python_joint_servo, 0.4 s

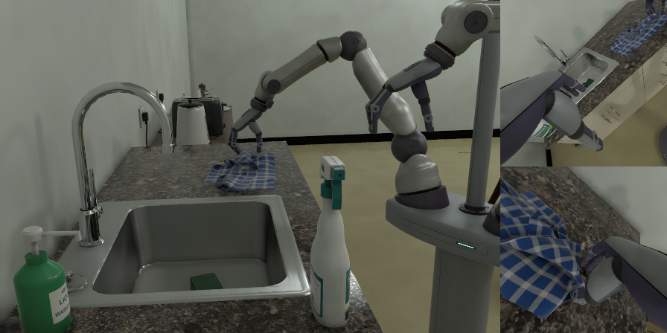R joints 40 10 99 -19 31 3, 356 -628 945, -13 9 -99, 82 -55 -16, 52, tips 17 17 137, 26 86 138, 6 86 138, -15 86 134. L joints -35 10 91 -11 54 -8, 443 78 1154, -1 0 -100, -72 69 0, 104, tips 17 9 137, 28 -112 138, 6 -112 138, -17 -113 134. Camera 1336 766 1387, -55 -78 -28, -81 58 -3
right.servo_j([0.696, 0.183, 1.729, -0.336, 0.539, 0.045])
right.gripper.move(0.052)
right.move_thumb(0.017, 0.017, 0.137)
right.move_index(0.026, 0.086, 0.138)
right.move_middle(0.006, 0.086, 0.138)
right.move_ring(-0.015, 0.086, 0.134)
left.servo_j([-0.616, 0.175, 1.587, -0.191, 0.950, -0.147])
left.gripper.move(0.104)
left.move_thumb(0.017, 0.009, 0.137)
left.move_index(0.028, -0.112, 0.138)
left.move_middle(0.006, -0.112, 0.138)
left.move_ring(-0.017, -0.113, 0.134)

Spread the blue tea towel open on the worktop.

right.servo_j([0.644, 0.143, 1.659, -0.253, 0.651, -0.073])
right.move_middle(0.005, 0.086, 0.139)
right.move_ring(-0.015, 0.085, 0.134)
left.servo_j([-0.655, 0.330, 1.571, -0.236, 0.822, -0.061])
left.gripper.move(0.068)
left.move_thumb(0.017, -0.010, 0.137)
left.move_index(0.026, -0.092, 0.138)
left.move_middle(0.005, -0.092, 0.138)
left.move_ring(-0.016, -0.092, 0.134)
